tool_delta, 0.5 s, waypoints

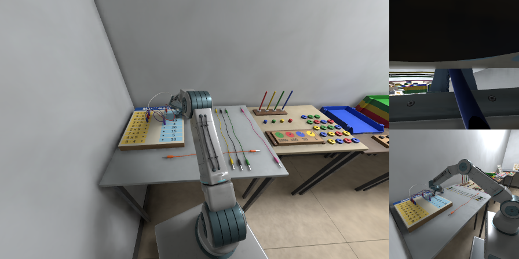R 34 571 772, 67 66 33, -44 0 90, 12. Base. Head -23 43. Camera 587, 0 68 73, 100 0 0

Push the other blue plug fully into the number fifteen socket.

R474498469500500500488 B500500500
